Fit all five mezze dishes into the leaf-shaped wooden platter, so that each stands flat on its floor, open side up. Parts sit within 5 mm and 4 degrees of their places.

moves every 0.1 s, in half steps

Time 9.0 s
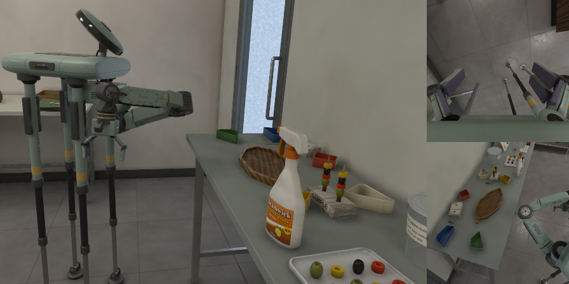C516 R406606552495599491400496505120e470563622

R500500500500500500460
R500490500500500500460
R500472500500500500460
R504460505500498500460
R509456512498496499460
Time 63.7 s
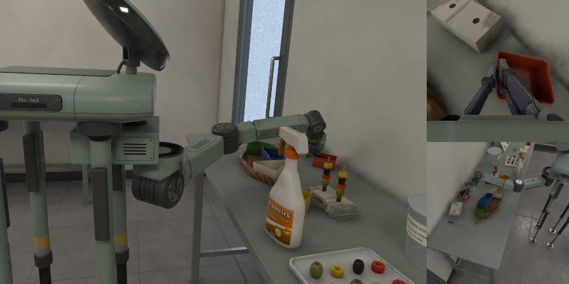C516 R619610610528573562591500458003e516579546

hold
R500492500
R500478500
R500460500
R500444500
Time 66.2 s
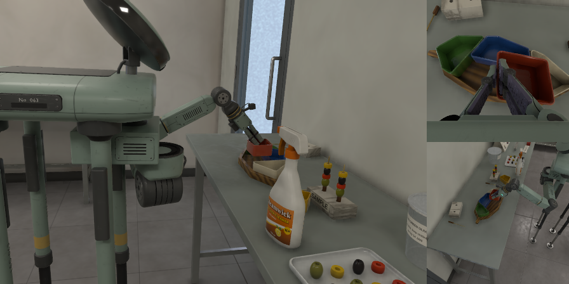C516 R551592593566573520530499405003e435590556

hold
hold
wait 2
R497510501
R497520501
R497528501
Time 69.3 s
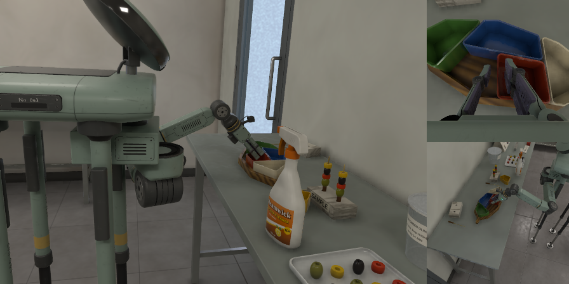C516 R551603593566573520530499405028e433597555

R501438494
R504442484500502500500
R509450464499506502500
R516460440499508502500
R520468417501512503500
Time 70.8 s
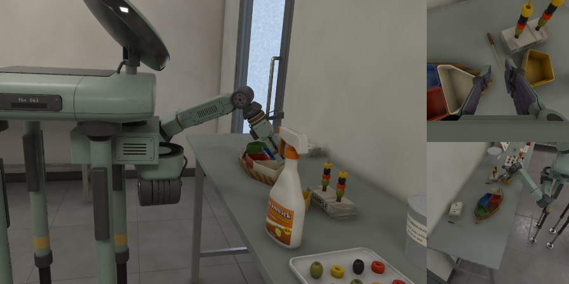C516 R566589530561579490484500401028e451582559

R523526412499528502500
R519528423499526502500
R514530439501522503500
R511530460499516502500
R507526476
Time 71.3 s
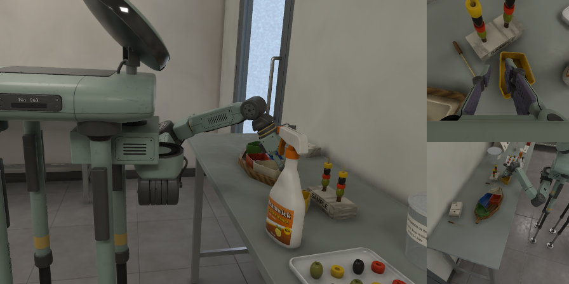C516 R571596512556580478463500407028e462584561

R503516490500504500500
R499508497
hold
hold
hold
hold
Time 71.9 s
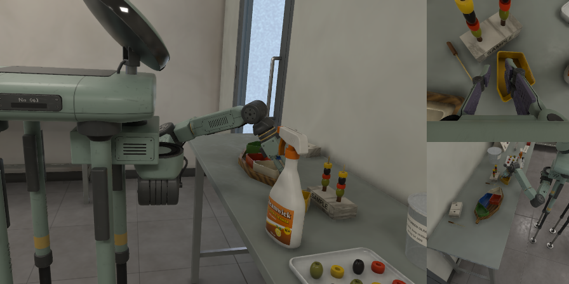C516 R571599510556580477462500408028e462586561

R500508500
R502520501
R502534501
R500542500
R498538499
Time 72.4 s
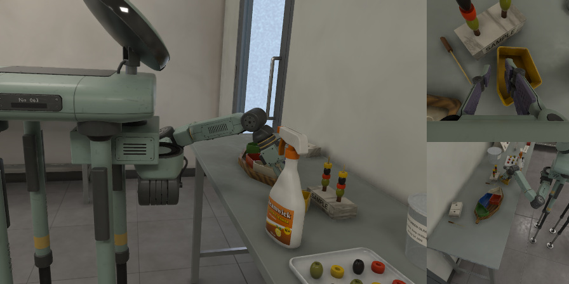C516 R571606510556580477462500408028e461589561

R500530500
R500518500
R500512500
R499506502
hold
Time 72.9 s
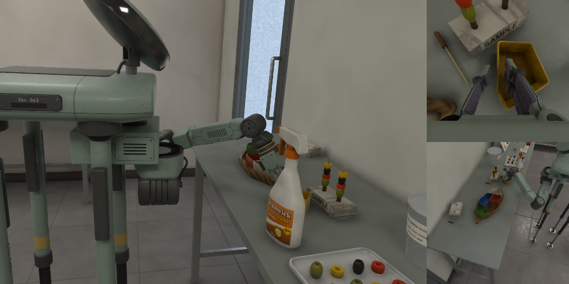C516 R571610511556580477462500408028e460592561

R500500500
hold
hold
hold
R500500500500500500472
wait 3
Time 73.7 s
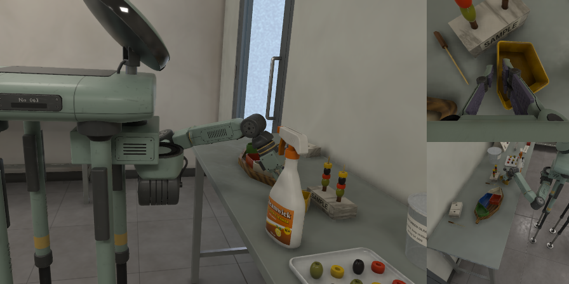C516 R571610510556580477462500408017e460592561

hold
hold
hold
hold
R500496500
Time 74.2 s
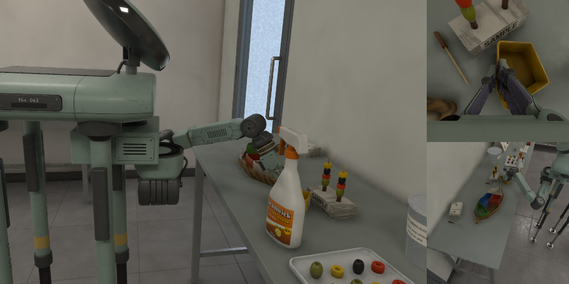C516 R571610510556580477462500408003e460592561

R500484500
R500466500
R500448500
R497436501500498500500
R488440509500492500500
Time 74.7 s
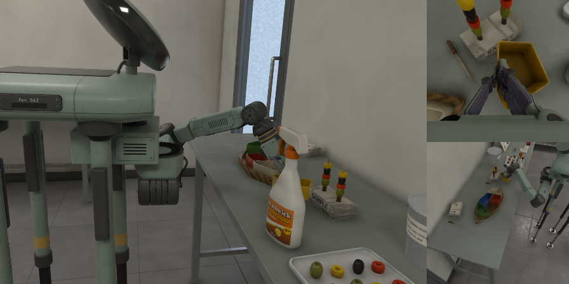C516 R570598511556580478463500407003e462586561

R476452518500484500500
R462460531498474499500
R454468540498468499500
R449476549500464500500
R451484553499462502500
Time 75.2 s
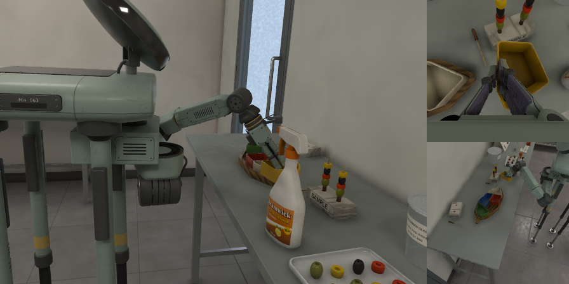C516 R559589521560580493489500401003e449579558

R455488555499462502500
R458490557500462500500
R461492561500462500500e451488481
R464494563500462500500e460488482
R467494566499462502500e464484482
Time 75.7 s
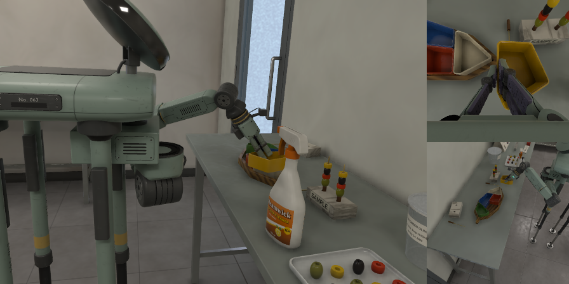C516 R549587537559580514524499403003e435575553

R469496570500460500500e465482480
R472498569500462500500e473482482
R474498573502462501500
R479498578500462500500
R481500577500462500500
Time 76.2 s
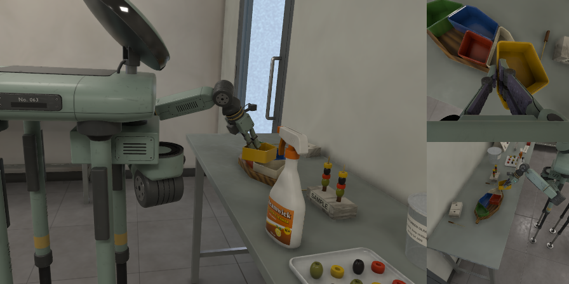C516 R542587557550580533556499417003e428571549

R484502581500462500500
R486502584500462500500
R489502588500462500500
R493504588502462501500
R497504590503462499500
